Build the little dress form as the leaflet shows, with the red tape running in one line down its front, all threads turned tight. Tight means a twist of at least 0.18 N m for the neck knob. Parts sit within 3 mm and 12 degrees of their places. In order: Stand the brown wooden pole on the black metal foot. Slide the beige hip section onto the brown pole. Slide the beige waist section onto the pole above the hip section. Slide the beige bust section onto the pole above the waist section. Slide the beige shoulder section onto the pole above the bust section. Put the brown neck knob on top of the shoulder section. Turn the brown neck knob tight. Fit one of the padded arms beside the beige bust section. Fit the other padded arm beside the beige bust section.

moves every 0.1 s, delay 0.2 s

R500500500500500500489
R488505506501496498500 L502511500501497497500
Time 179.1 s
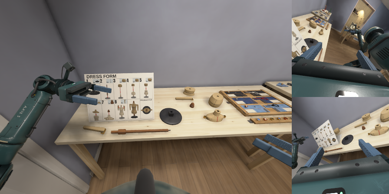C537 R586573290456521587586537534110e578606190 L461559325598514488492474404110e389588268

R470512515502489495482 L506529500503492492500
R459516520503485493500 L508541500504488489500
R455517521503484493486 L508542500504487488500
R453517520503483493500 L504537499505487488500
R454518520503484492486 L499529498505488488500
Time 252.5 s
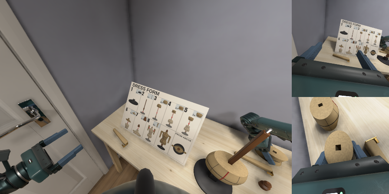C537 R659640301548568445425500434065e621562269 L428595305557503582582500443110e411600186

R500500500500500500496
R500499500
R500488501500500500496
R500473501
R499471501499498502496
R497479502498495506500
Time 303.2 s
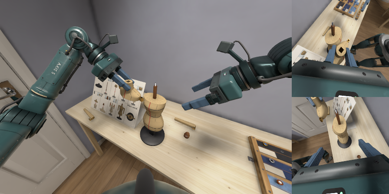C537 R537555318442571540557500582109e628540259 L486553335570570487477505403029e408563299

hold
hold
L506481499501498500500
L513463498502497500500
L520464496503498500500
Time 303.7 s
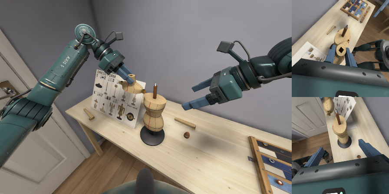C537 R537555318442571540557500582109e628540259 L487552343570571489485500401029e412559301

L526476494502499500500
L531488493
L536497491500499500500
L539501490500500500506e524501506
L536502491500500500500
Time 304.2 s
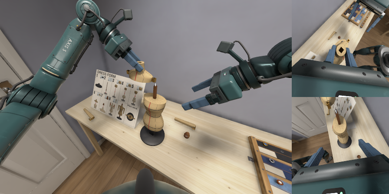C537 R537555318442571540557500582109e628540259 L498538340570571494488503401029e419550305

L521502494
L507500498
hold
hold
hold
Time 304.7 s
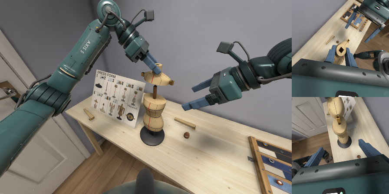C537 R537555318442571540557500582109e628540259 L512539337570571494488503401028e428550307

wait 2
L499502500
L498505500
L498506500
L499505500
L500505500
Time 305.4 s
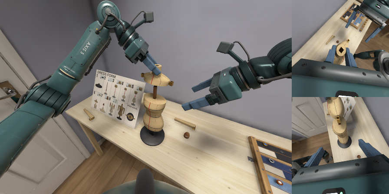C537 R537555318442571540557500582109e628540259 L512540337570571494488503401028e427551307

L500505500
L499505500
L499505500
L500505500
L500505500
